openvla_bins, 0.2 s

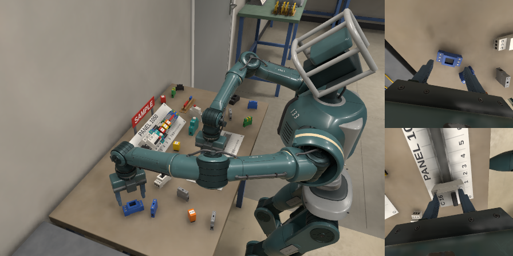R 70 128 1208, 0 79 61, 93 23 -29, 44. L -213 246 1061, 0 80 60, 91 -25 34, 72. Base. Camera 915, 1 -79 -61

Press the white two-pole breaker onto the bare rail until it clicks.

128 132 131 128 128 128 76 128 128 128 128 128 128 167 128 128 128
